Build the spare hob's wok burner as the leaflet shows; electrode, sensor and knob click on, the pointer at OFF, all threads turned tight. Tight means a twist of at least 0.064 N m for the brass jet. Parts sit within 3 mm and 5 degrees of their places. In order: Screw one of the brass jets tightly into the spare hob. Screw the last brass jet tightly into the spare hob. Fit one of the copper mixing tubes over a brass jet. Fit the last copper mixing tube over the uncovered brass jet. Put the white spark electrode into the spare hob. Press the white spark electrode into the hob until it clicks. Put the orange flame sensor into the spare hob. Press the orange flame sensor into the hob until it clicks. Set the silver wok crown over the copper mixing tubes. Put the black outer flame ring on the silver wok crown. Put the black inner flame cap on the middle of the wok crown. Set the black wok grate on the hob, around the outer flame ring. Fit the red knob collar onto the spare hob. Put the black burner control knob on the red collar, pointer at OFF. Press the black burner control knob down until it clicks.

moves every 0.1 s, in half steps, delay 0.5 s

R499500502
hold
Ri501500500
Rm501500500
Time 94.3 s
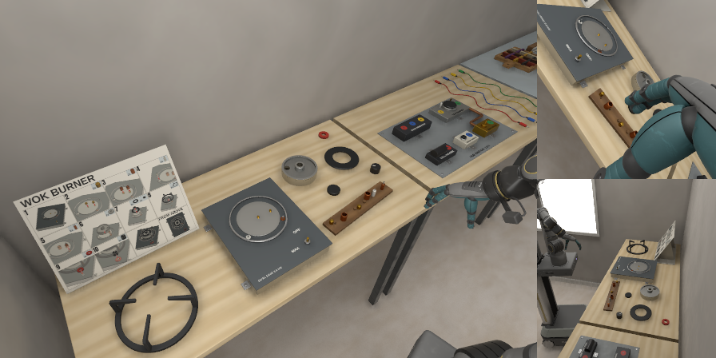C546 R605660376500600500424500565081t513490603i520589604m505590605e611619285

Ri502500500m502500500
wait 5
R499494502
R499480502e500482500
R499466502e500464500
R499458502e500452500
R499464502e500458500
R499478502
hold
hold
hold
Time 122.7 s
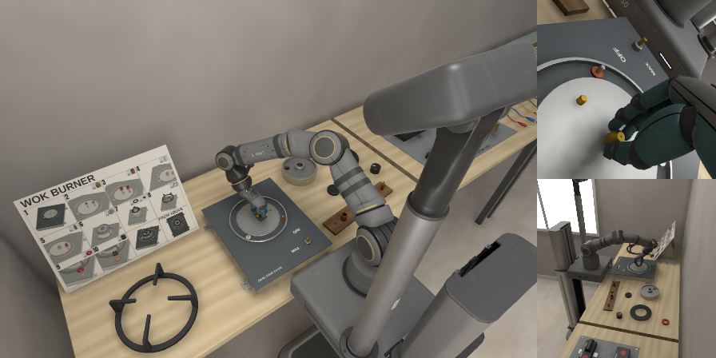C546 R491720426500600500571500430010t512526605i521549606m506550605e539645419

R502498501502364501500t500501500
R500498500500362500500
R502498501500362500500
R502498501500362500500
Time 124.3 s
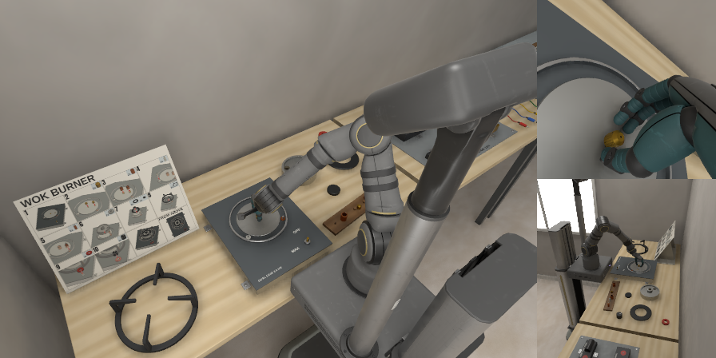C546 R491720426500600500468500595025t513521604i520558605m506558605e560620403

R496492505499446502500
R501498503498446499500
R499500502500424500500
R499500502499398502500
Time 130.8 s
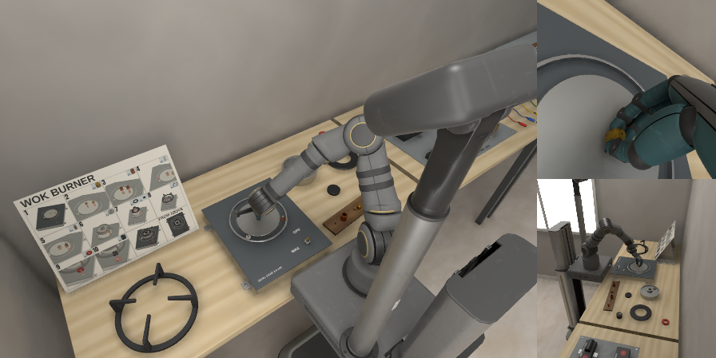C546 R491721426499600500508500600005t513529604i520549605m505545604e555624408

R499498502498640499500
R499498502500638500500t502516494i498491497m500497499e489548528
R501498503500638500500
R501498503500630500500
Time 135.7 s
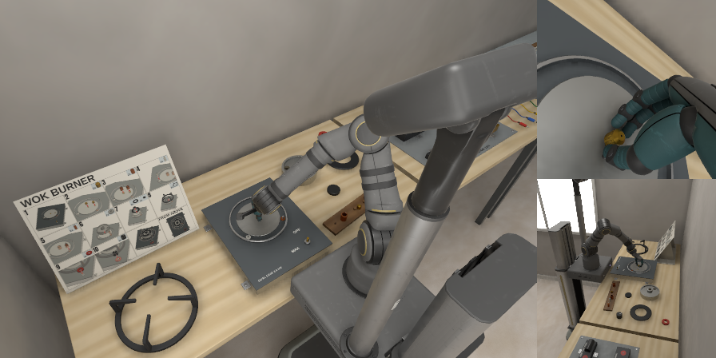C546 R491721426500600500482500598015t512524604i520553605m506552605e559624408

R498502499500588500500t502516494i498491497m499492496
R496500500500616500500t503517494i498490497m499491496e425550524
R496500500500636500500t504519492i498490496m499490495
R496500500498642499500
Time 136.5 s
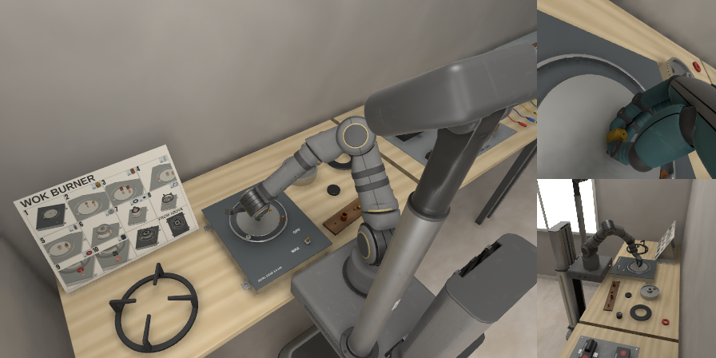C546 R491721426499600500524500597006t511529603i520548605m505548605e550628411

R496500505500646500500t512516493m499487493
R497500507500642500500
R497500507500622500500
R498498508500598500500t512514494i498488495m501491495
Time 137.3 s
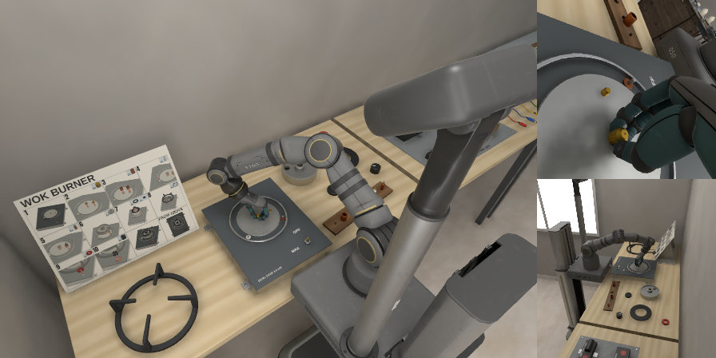C546 R490722426500600500594500467001t507533602i520549605m503546604e536646417

hold
Rt505517493i495485495
Rt502509497i498492498m499497498
Rt500500499i501500500m499500500
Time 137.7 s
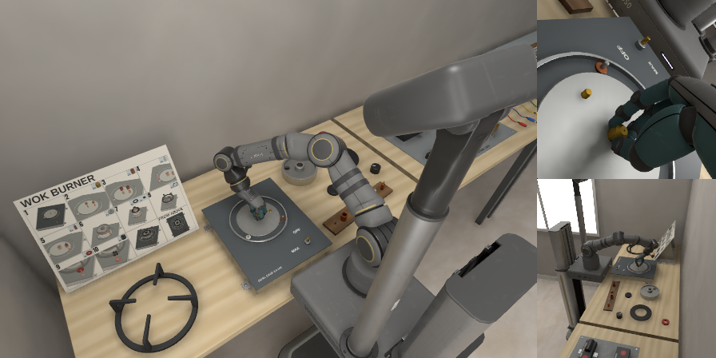C546 R490721426501600500572500430000t510534601i522550605m504542602e538648420

R507500508t500499500i501501500m500501500
R510500502t500499500i500501500m500502500
R513498501t501498500i500502500m501503500
Rt501498499i500503499m501504500
R509496504t502491500i500509499m501516501
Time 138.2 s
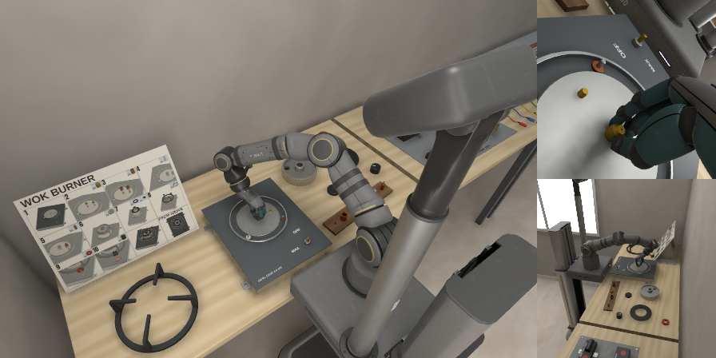C546 R489721426501600499571499429000t510534602i521552606m506542603e538648420

Rt503488501i499509499m501519502
Rt503489502i498504500m500520503
Rt502496502i498499501m499507502
Ri499498500m499499501
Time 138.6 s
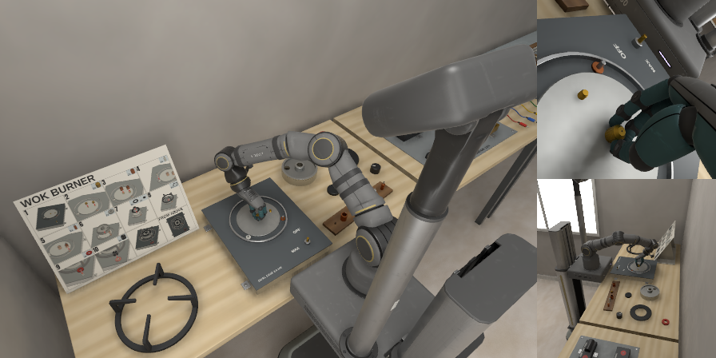C546 R490721426500600500571500429004t509531603i522552606m505542603e539647420

Ri500498500m500496500
Rt500501500e506506507
Re509512513
Rm500499500e514518518
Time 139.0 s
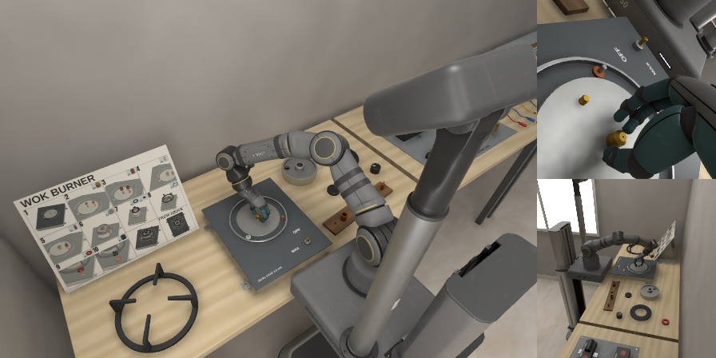C546 R491721426500600500571500429027t512520603i521561605m506560604e540647420

Rt500499500i500501500m500501500e514520518
R502496501
R500492500
R502488501
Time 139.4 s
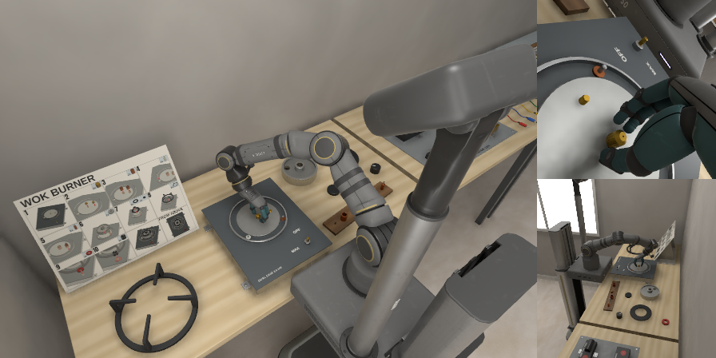C546 R491721426500600500571500429026t513520605i520558605m505559605e540647420

R504482500499496502500
R518480504499484502500
R534480507500468500500
R560484513500444500500
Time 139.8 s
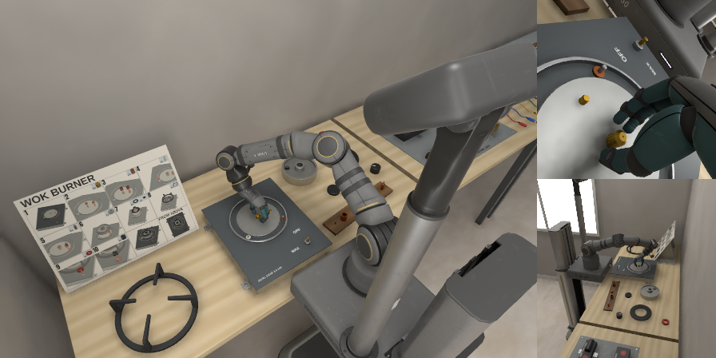C546 R491721426500600500571500429027t513520605i520559605m506559605e542650423

R583490517502422501500
R602496519500404500500
R611498522501394498500
R616500521501388498500
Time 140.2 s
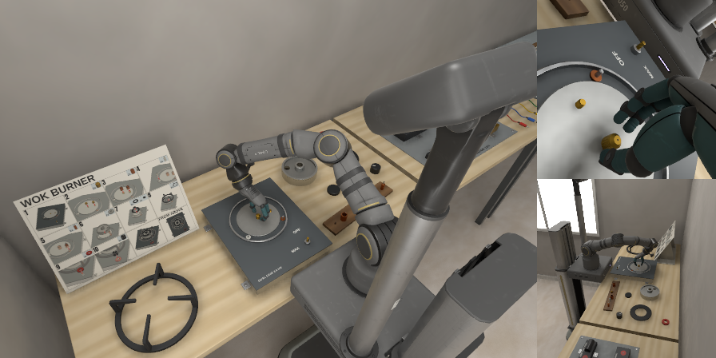C546 R492718426500600500573500431028t513519605i520559605m506560605e543648423

R617500524501386498500
R617500524501386498500
R616500526501388498500
R609502536501388498500
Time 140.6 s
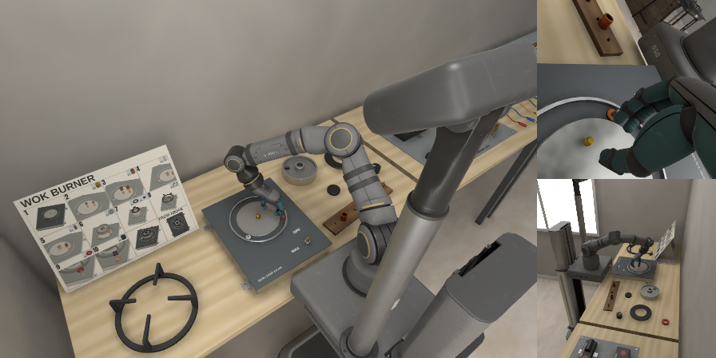C546 R504717429499600500594501465028t513519605i520559605m506560605e550641422

R602502550499388497500e609448395
R595502571499390497500e616474404
R592502586499394497500e625500417
R601502585501398498500
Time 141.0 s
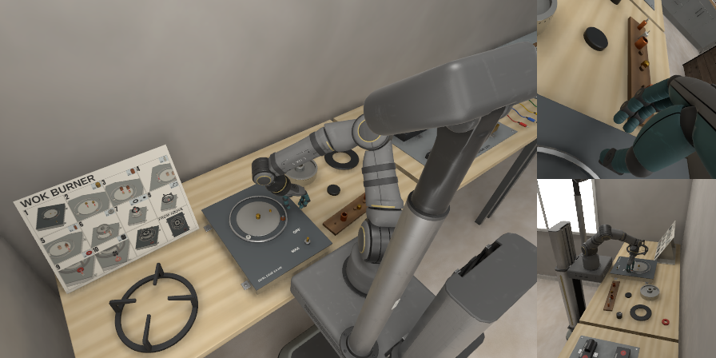C546 R523717433499600501596501529028t513519605i520559605m506560605e566629415

R612500573502404501500
R615500541502414501500e620544395
R612498511502422501500e592540389
R602498486502428501500e568536388
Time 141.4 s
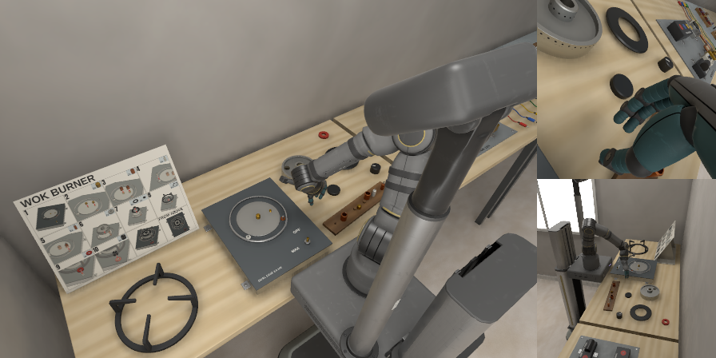C546 R540717441499600500558501582028t513519605i520559605m506560605e584619399

R589498471504432500500e575564387
R576498461504434500500e596616386
R549498461502444501500e610678402
R528498469500460500500e600732432
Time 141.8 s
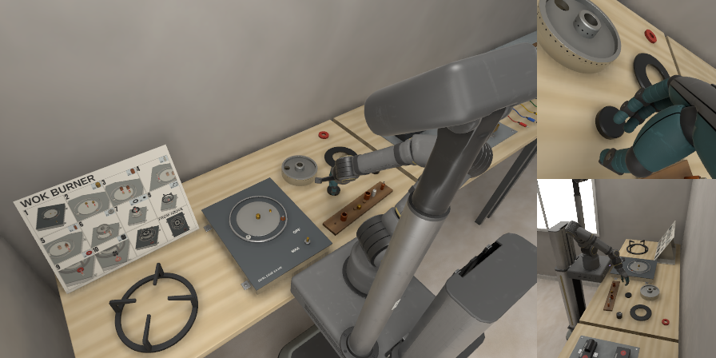C546 R557717453499600498504502600028t513519605i520559605m506560605e605623384

R516500485500480500500e572760465
R512502497e536700488
hold
R502502501499502497500e500544504
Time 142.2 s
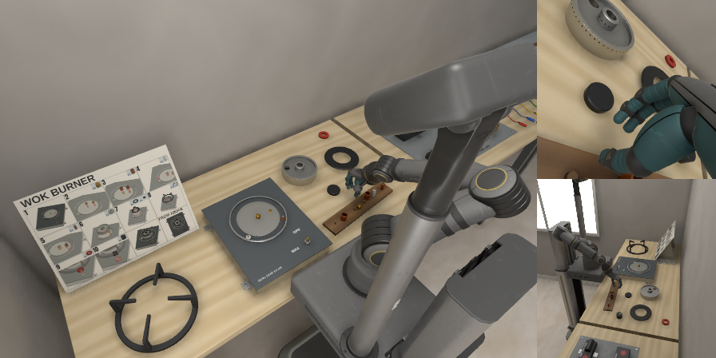C546 R573717449499600500465500594028t513519605i520559605m506560605e619634365

Re500510504
hold
hold
hold
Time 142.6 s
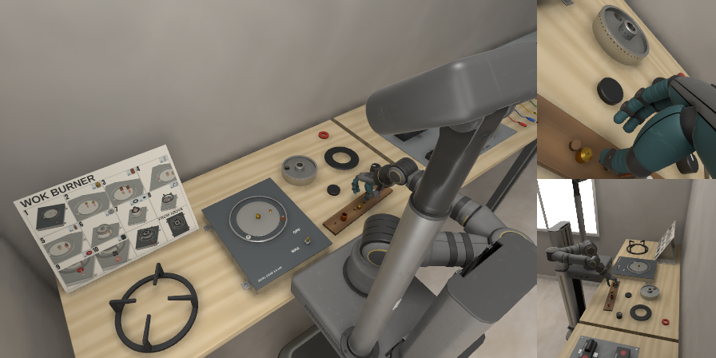C546 R578717445498600500449499586028t513519605i520559605m506560605e633672356

hold
R489496508
R480490515500498500500
R461480526
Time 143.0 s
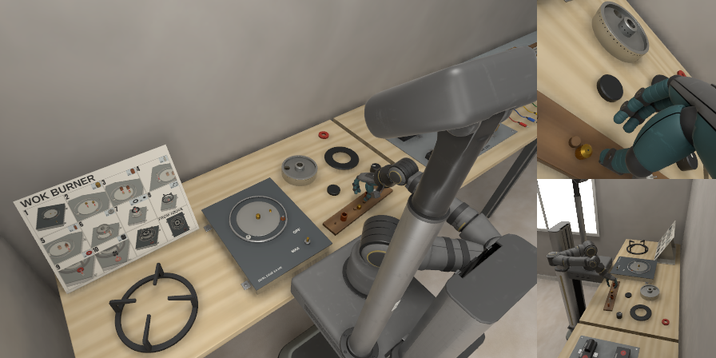C546 R578717445499600500450500587028t513519605i520559605m506560605e633677356

R445470536500496500500
R430462546500494500500
R422458552500494500500
R421458551500494500500e490468606
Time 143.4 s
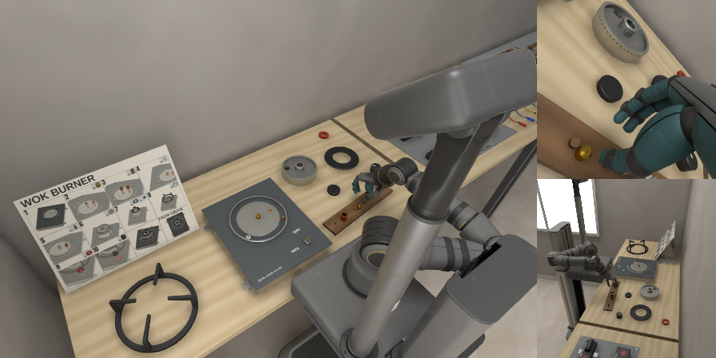C546 R577717445500600500450500587028t513519605i520559605m506560605e633677357

R426460549500494500500
R440468538
R458478529
R475488515
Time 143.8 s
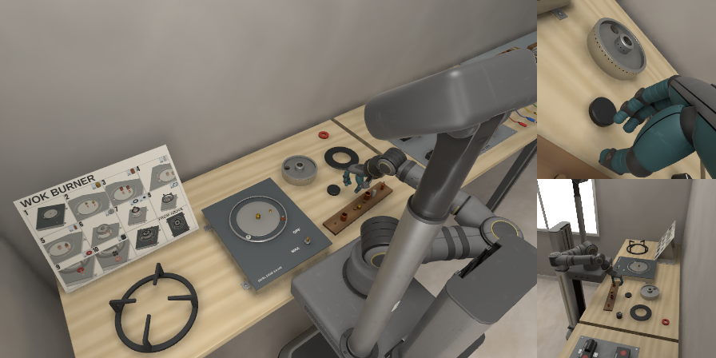C546 R569712451500600500448500585028t513519605i520559605m506560605e634673368

hold
hold
hold
hold
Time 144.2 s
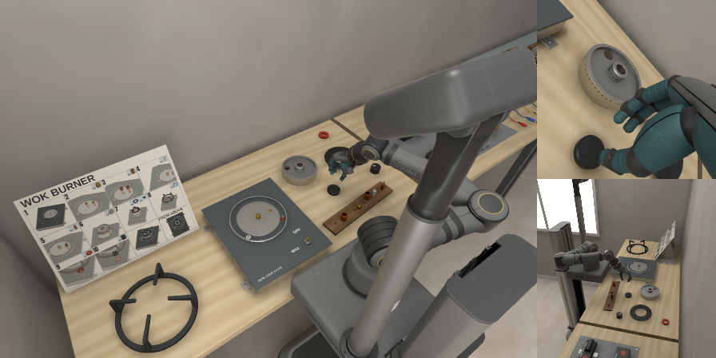C546 R557706458500600499445501584028t513519605i520559605m506560605e632668385

hold
hold
hold
R499502502
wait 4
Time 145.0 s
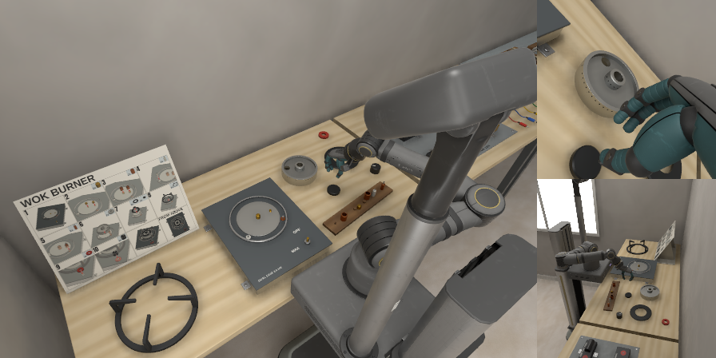C546 R555705460500600500445500584028t513519605i520559605m506560605e631666388

R496498505502498501500
R490498511505498504500
R482494520511498510500
R473492529519498516500e498504504
R463486540526496521500e497500505
R452480546531492528500e497500507
R442472548537490535500e498506508
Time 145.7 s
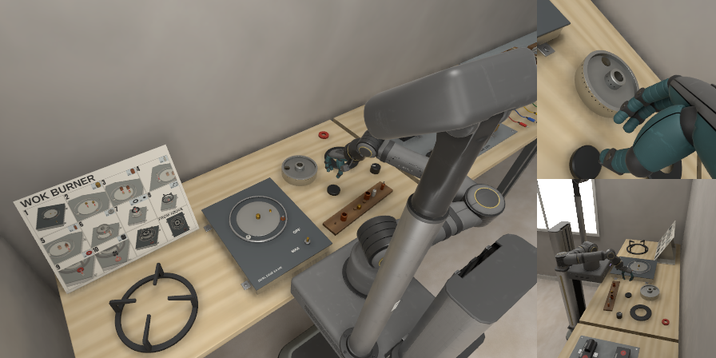C546 R555705460500600500445500583028t513519605i520559605m506560605e631666388

R433464544541484539500e498508510
R427456534543478545500e497512512
R420448520546470548500e496512514
R420442502549462550500e497510512
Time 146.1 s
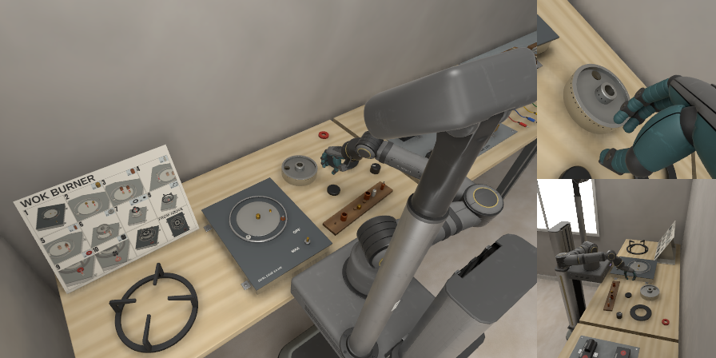C546 R551704464492599509444488582028t513519605i520559605m506560605e630667389

R422438487558452541500e495502515
R430440476580438518500e486484524
R436450461601426492500e479458530
R444478436614410470500e471440533
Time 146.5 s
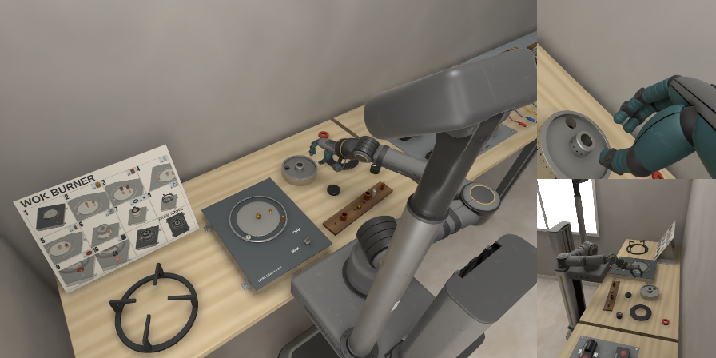C546 R539698472470591529443459571028t513519605i520559605m506560605e630668391

R456516411613398454500e463434536
R481556394604386443500e460432532
R519590390589380434500e457434531
R562610397573378426500e454436527
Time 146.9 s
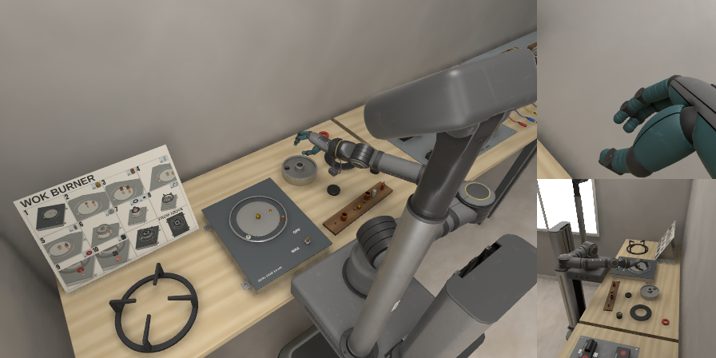C546 R526687472441568544442427537028t513519605i520559605m506560605e629668394

R494486517489516510500e506508496
Re519528489
hold
R496484518
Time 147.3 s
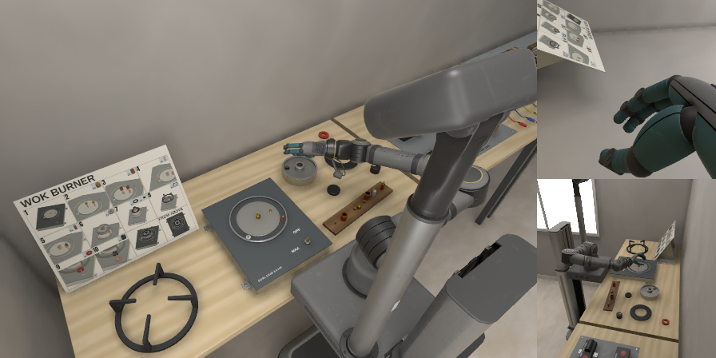C546 R517686459428552546431444454028t513519605i520559605m506560605e624658399

hold
R499494502
R499486502
R499480502e501480498
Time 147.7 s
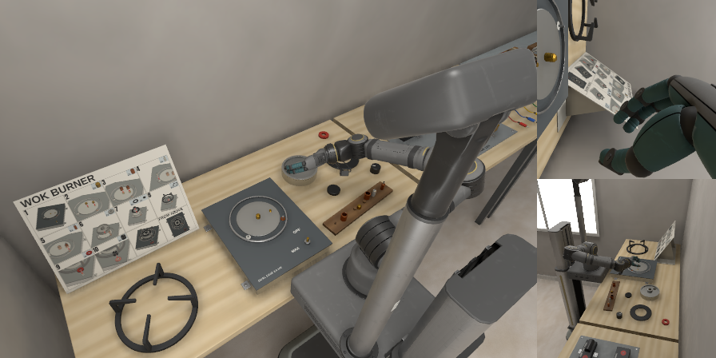C546 R518690454425553540436458435028t513519605i520559605m506560605e622655400

R499480502e499478502
Re502484501
hold
hold
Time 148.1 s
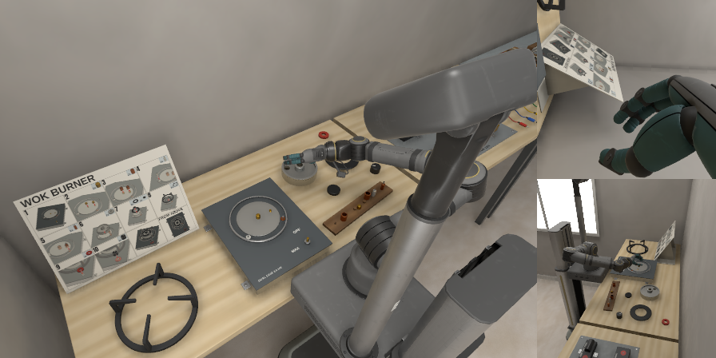C546 R517688456426552543433452443028t513519605i520559605m506560605e623656400

hold
R509504500503496495500
R520510496505492485500
R539520492509484471500
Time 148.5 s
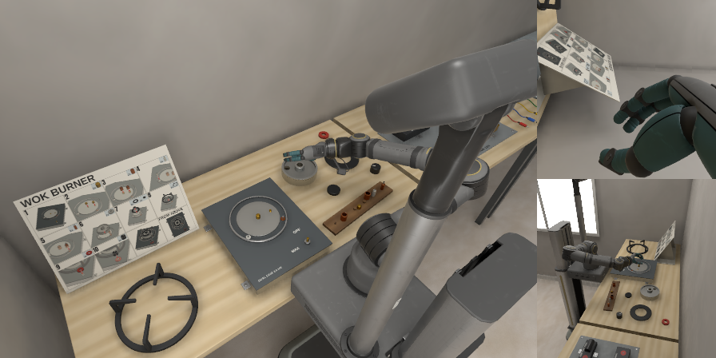C546 R517685456426552543433452443028t513519605i520559605m506560605e623653400

R556528489512478459500
R570534487515470450500
R578538486515464445500
R580540485514458442500
R582542486513456444500
